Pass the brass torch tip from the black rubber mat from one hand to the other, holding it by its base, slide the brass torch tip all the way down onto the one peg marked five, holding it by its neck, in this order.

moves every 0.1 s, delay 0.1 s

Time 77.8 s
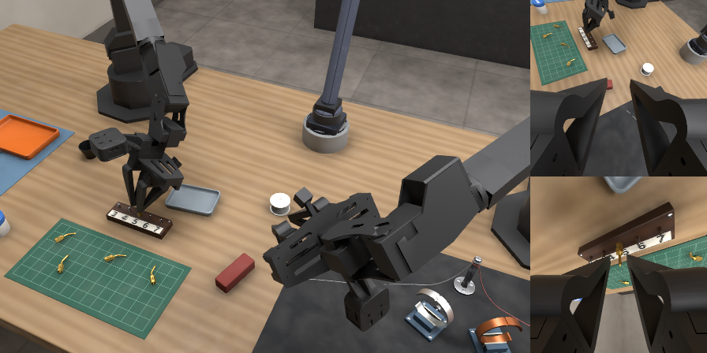C543 R442653392461585465567500426019 L504619354455559567582498557026

R514442498
R511433498
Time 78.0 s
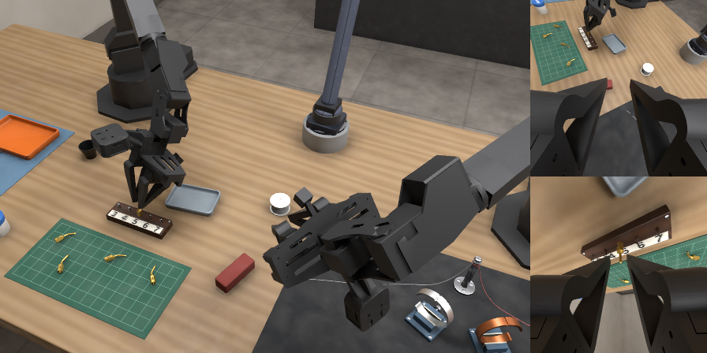C543 R443649393461585464567500426019 L504619354455559567582498557026

R507434498
R505441498
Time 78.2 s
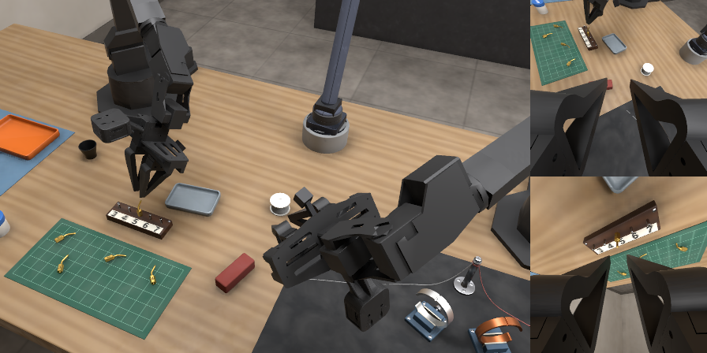C543 R444640393461585464568500426019 L504619354455559567582498557026

R504455498
hold
